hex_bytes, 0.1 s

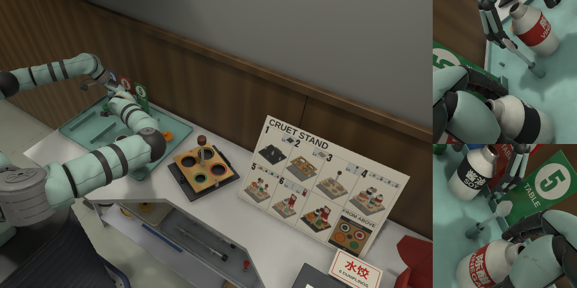R -305 903 938, 0 100 0, 15 0 99, 69, tips 13 -1 104, 18 80 105, 3 80 105. L -387 904 1048, 0 100 0, -99 0 15, 68, tips 12 1 104, 17 -80 105, 4 -80 105. Base. Camera 1765, 0 74 68, 100 0 0

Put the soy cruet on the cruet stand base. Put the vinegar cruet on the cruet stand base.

80080080080080080025D80080080080080080080080080080080080080080080026E800800800800800800800800800800800800
